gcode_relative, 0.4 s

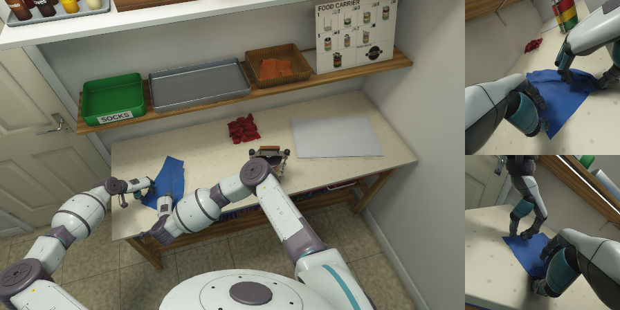R 663 202 833, 32 -5 -94, 94 -13 33, 52, tips 21 22 153, 30 94 154, 6 94 154. L 767 294 831, 1 -1 -100, -55 83 -2, 22, tips 21 -37 153, 30 -78 155, 5 -80 155. Base. Camera 49 21 2036, 56 -14 -81, -27 -96 -2

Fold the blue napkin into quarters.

T1 G91 G1 X0.0 Y0.0 Z0.0 A0.0 B0.0 C0.0 S57.1
T1 M100 (thumb) -0.4 -0.5 1.0
T2 G91 G1 X0.8 Y-1.4 Z5.2 A0.0 B0.0 C0.0 S57.5
T2 M100 (thumb) -0.2 10.4 -0.3
T2 M100 (index) 0.0 -10.9 -0.4
T2 M100 (middle) -0.2 -11.1 -0.1
